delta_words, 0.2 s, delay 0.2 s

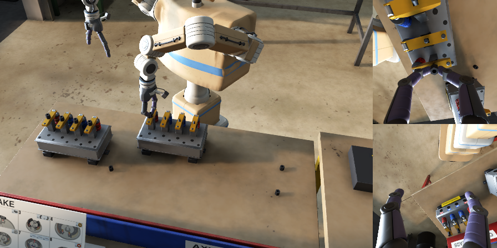R -384 844 1396, 0 100 0, 71 0 -70, 126, tips 0 -74 146, 0 74 147. L -139 964 1093, 0 100 0, -42 0 -91, 8, tips 0 12 145, 0 -13 146. Base. Camera 1142, 0 68 73, 100 -1 0

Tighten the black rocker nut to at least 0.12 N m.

R right 0t500500500i500500500 L right 1 up 2 away 1 cw 44 close 8t500461470i500555448
